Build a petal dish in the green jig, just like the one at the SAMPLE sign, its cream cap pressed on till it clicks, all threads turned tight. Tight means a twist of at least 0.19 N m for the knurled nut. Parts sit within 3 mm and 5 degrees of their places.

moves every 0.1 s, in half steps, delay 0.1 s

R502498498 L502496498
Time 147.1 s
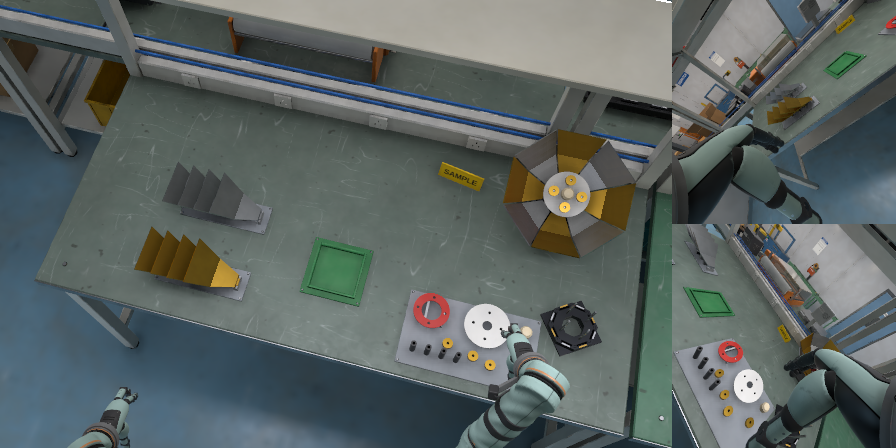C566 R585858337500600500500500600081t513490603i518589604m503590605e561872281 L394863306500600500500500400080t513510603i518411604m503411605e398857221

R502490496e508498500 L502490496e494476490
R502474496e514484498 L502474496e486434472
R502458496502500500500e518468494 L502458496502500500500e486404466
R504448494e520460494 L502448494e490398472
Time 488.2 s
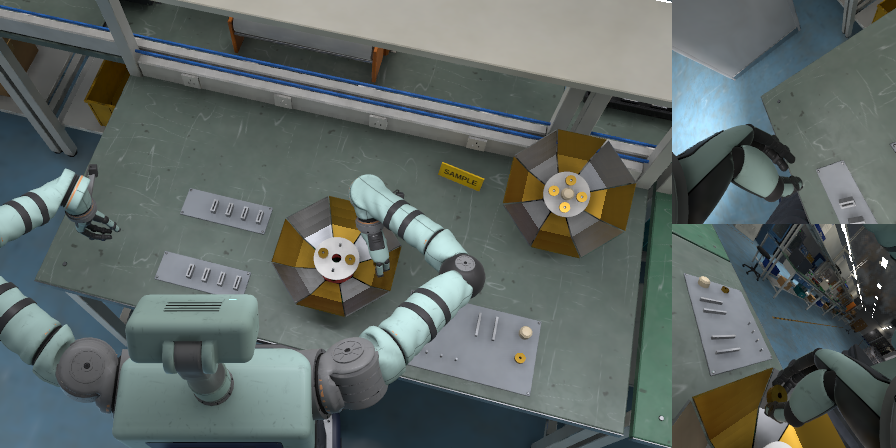C566 R520889402500600500528499404018t512523605i520553606m505555605e560831369 L367876414559580499579441516016t513475605i520446605m506446606e328792359

R448496537502408500500e433462559
R448496537502408500500e441468545
R448496537502408502500e446484535
R450498537500412502500e458506523
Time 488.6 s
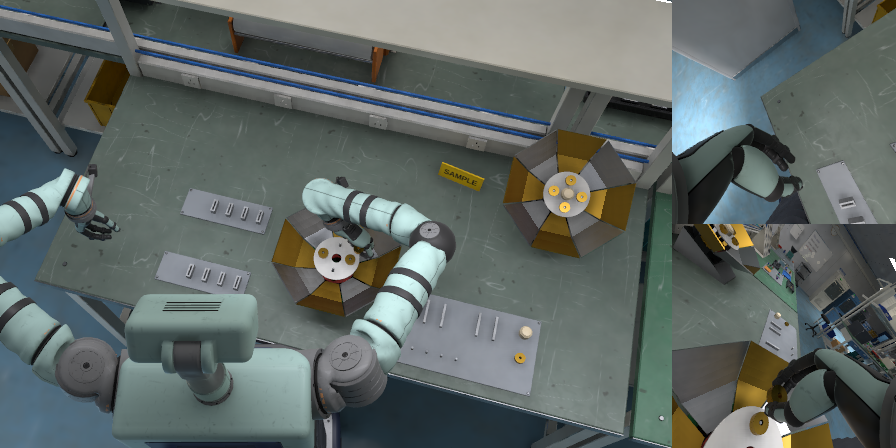C566 R509889411501600500584499447018t512523605i520553606m505555605e545822383 L366876414560580499579441516016t513475605i520446605m506446606e328792359

R454504533500418500500
R468520522502442500500
R482532510502468502500
R494532502502486502500
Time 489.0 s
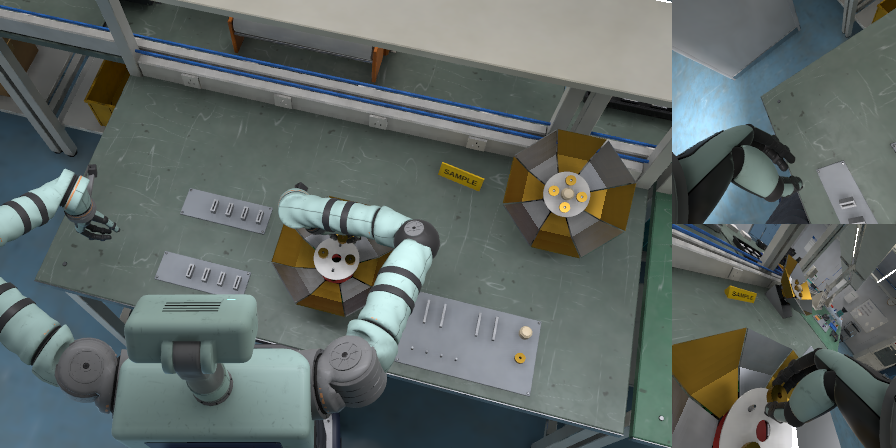C566 R500892418501600500600499497018t512523605i520553606m505555605e538826386 L366876414560580499579441516016t513475605i520446605m506446606e328792359

R500526498502496502500
R502514496
hold
R502498498
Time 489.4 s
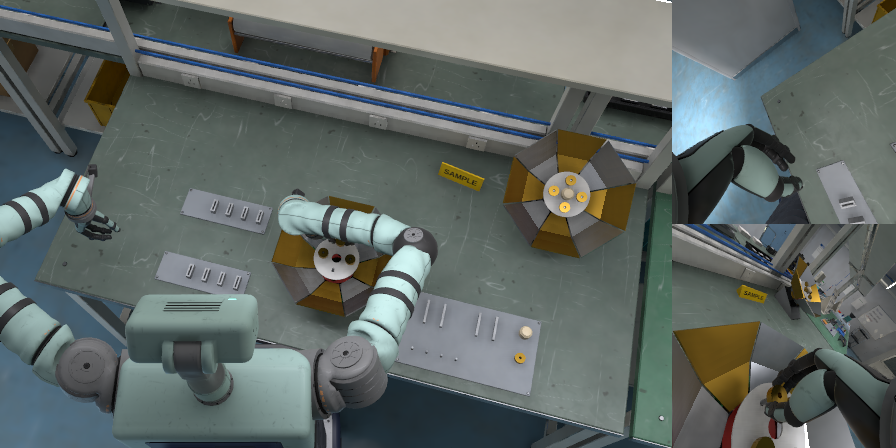C566 R499897418500600500600500501018t512523605i520553606m505555605e538833385 L367876414560580499579441516016t513475605i520446605m506446606e328792359

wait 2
R500500498
R500504500502500500500
R500508500
R500510500502500500500
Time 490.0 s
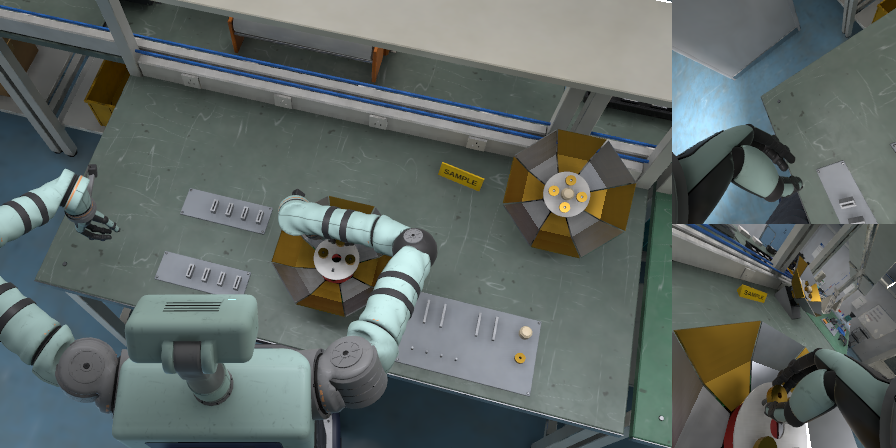C566 R499898418500600501600500501018t512523605i520553606m505555605e537834384 L366876414560580499579441516016t513475605i520446605m506446606e328792359

R500510498
R500510498
R502506498t503512496
R502502498t503511497i499494498m500496498
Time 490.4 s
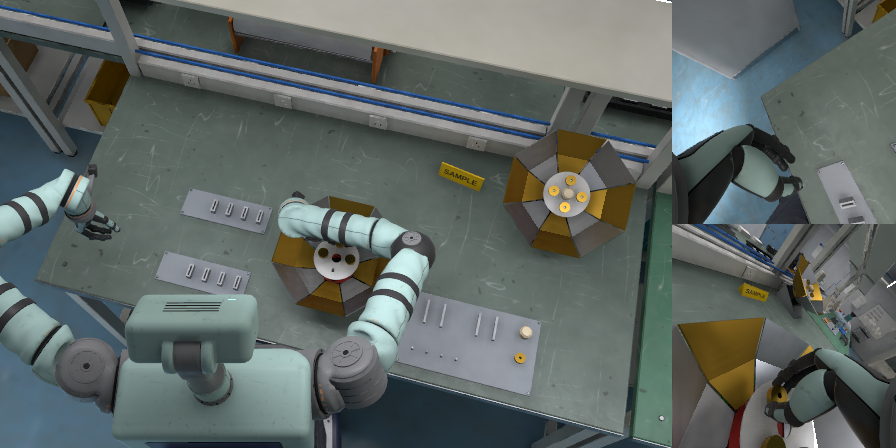C566 R499901418500600502600500500018t512523605i520553606m505555605e537836384 L366876414560580499579441516016t513475605i520446605m506446606e328792359

Rt503509498i499495499m500497499
hold
hold
R502498498500524500500t502509498
R502500498500550500500t502510497m500496498
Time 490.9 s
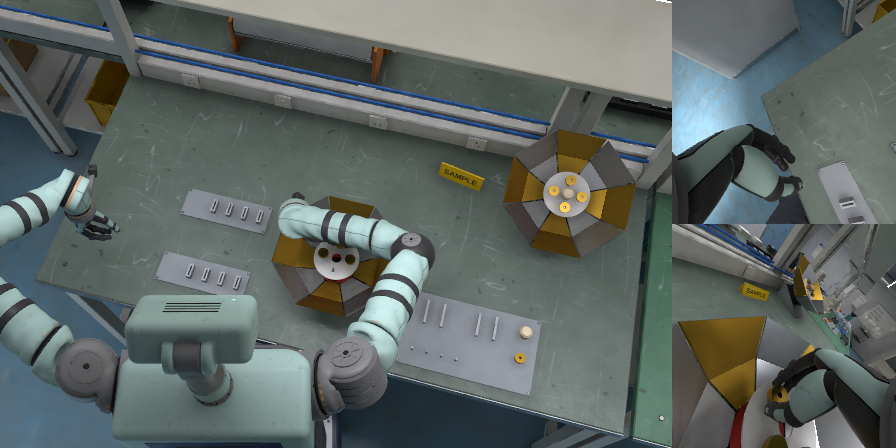C566 R499902418500600502600500501018t513523605i520553606m505555605e537837384 L366876414560580499579441516016t513475605i520446605m506446606e328792359

R502500498500576502500t502511497i499494498
R502498498500598502500t502512497m500495498
R502498498500606500500i499493498
R502498498500606500500
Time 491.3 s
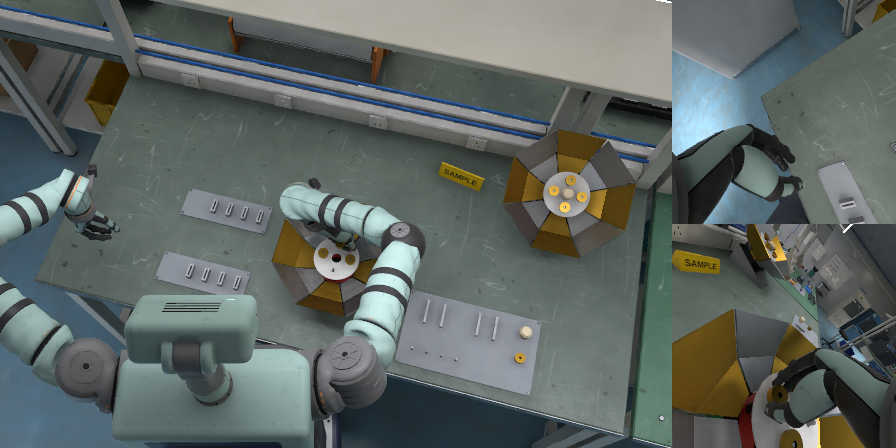C566 R499902418501600501585500447018t513523604i521553606m505555604e531831388 L366876414560580499579441516016t513475605i520446605m506446606e328792359

R502498498500606502500t503512497
R502498496500606502500
R502498496500606502500
R502498498500608502500
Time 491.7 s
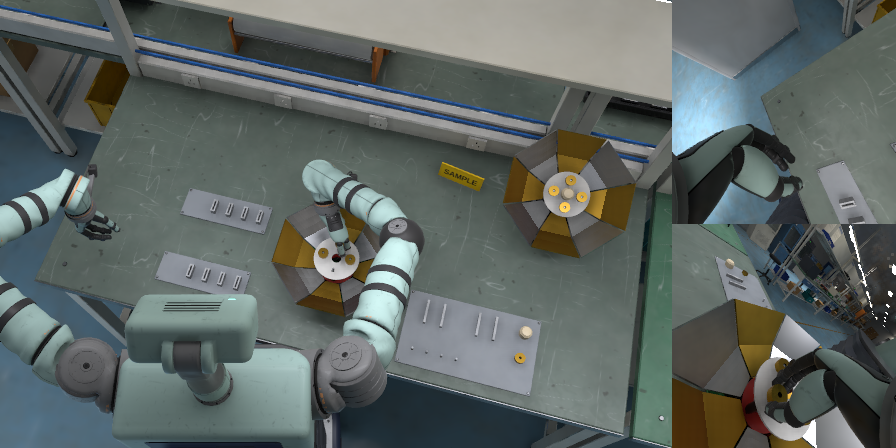C566 R499902418502600500519500402018t513523604i521553606m505555605e532829388 L366876414560580499579441516016t513475605i520446605m506446606e328792359

R500500498500608502500
R500500498500606500500
R502498496500606502500
R500498496500606502500e575494449
